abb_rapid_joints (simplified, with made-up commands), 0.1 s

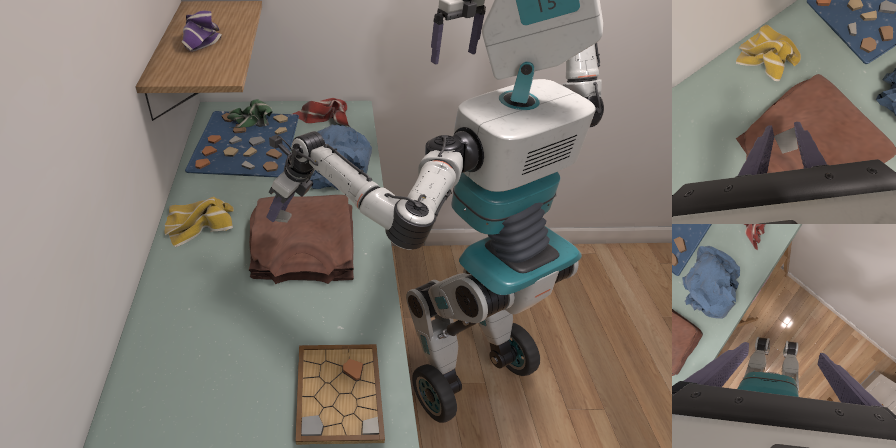R joints 154 7 -117 72 -27 100 -125, 371 -27 375, 0 0 -100, 0 -100 0, 128. L joints 81 133 -71 118 93 -75 19, 231 625 139, 35 22 -91, 52 -85 0, 39. Torso joints 266. Base. Camera -786 1013 1060, 65 -36 -67, -48 -87 0
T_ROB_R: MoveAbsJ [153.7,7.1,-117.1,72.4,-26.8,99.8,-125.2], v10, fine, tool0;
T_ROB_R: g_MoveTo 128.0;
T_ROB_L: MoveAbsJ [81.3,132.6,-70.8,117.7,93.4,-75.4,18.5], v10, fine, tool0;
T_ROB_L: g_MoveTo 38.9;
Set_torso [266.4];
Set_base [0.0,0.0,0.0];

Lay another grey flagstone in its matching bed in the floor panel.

T_ROB_R: MoveAbsJ [153.7,7.3,-117.1,72.6,-26.9,99.7,-125.3], v400, fine, tool0;
T_ROB_L: MoveAbsJ [81.1,132.5,-70.5,117.8,93.3,-75.6,18.9], v800, fine, tool0;
T_ROB_L: g_MoveTo 0.0;
Set_base [-53.9,-2.8,5.6];
